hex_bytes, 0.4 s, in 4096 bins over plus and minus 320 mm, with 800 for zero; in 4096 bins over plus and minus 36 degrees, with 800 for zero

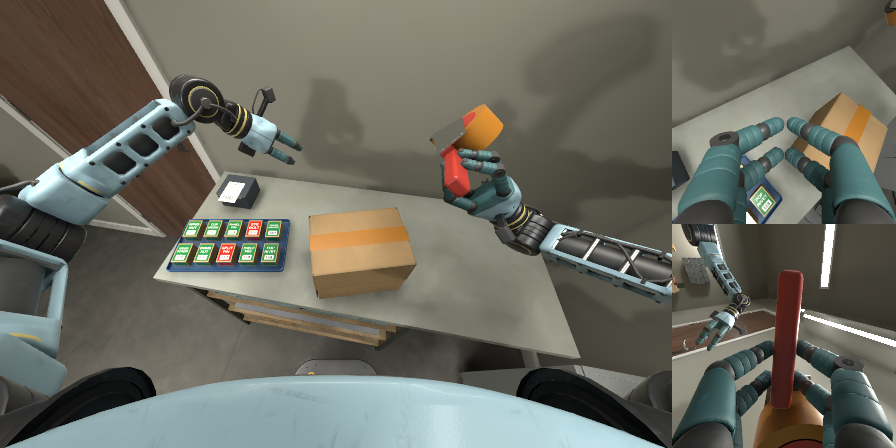R 208 261 302, -79 -55 28, 55 -83 -6, 15, tips 19 -15 130, 19 16 131, -19 13 130, -19 -18 130. L -109 357 462, 56 76 34, 69 -19 -70, 2, tips 19 10 129, 19 -8 128, -19 -8 128, -19 9 128. Base. Head 0 55. Camera 715, 0 82 57, 100 0 0

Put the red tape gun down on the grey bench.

89677F5DACC79E97E1FF38008008008008008008008008008008008007B28117BE6B47C7224E0280081F80E8007D98118007D981180082480E800800800800800
